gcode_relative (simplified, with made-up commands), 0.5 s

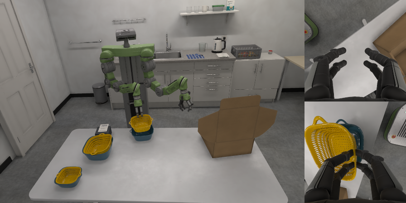R 477 143 174, 24 9 -97, -95 -18 -26, 0, tips 18 -8 146, 18 4 146, -18 5 146, -18 -7 146. L 421 548 201, 15 14 -98, 55 81 20, 45, tips 19 31 147, 18 -30 147, -18 -30 146, -18 31 146. Base. Camera 1940 425 1102, -88 -10 -47, -8 99 -6

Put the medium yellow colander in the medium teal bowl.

T1 G91 G1 X0.5 Y-1.6 Z-61.1 A0.5 B0.3 C0.5 S0.0
T2 G91 G1 X0.0 Y0.1 Z0.0 A0.0 B0.0 C0.0 S45.6
